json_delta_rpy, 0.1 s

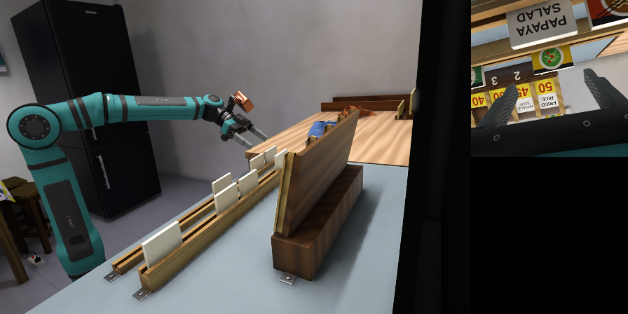R 402 509 129, 84 8 -54, -9 100 0, 96. Camera 980 -239 373, -65 70 -30, 76 65 -11

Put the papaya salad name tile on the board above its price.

{"arm": {"position": {"x": -1.1, "y": 0.1, "z": -2.4}}}
